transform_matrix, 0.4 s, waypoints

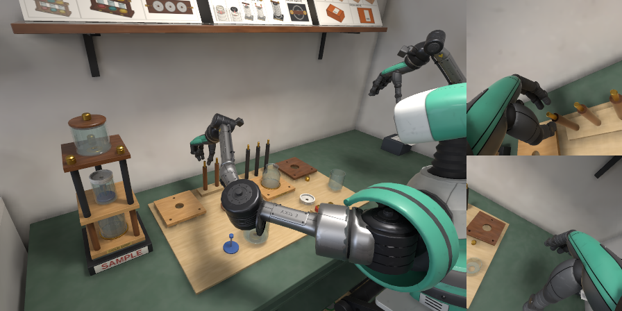R 438 -340 414, 0 0 -100, 98 -18 0, 96, tips 15 -12 123, 21 106 124, 4 106 125, -13 107 122, -28 104 102. L 741 263 167, 7 2 -100, -97 -23 -7, 29, tips 15 -25 124, 24 -69 125, 6 -69 125, -10 -40 66, -21 -39 60. Base. Camera -79 665 660, 74 -48 -46, -54 -84 2
right matrix: 0.182 0.983 -0.004 0.438 0.983 -0.182 -0.004 -0.340 -0.005 -0.004 -1.000 0.414; gripper: 0.096; thumb: 0.015 -0.012 0.123; index: 0.021 0.106 0.124; middle: 0.004 0.106 0.125; ring: -0.013 0.107 0.122; little: -0.028 0.104 0.102
left matrix: 0.226 -0.972 0.070 0.741 -0.974 -0.225 0.022 0.263 -0.005 -0.073 -0.997 0.167; gripper: 0.029; thumb: 0.015 -0.025 0.124; index: 0.024 -0.069 0.125; middle: 0.006 -0.069 0.125; ring: -0.010 -0.040 0.066; little: -0.021 -0.039 0.060
base: 0.000 0.000 0.000

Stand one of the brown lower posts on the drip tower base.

right matrix: 0.182 0.983 -0.005 0.438 0.983 -0.182 -0.004 -0.340 -0.005 -0.004 -1.000 0.414
left matrix: 0.228 -0.971 0.070 0.741 -0.974 -0.227 0.021 0.263 -0.005 -0.073 -0.997 0.127; gripper: 0.030
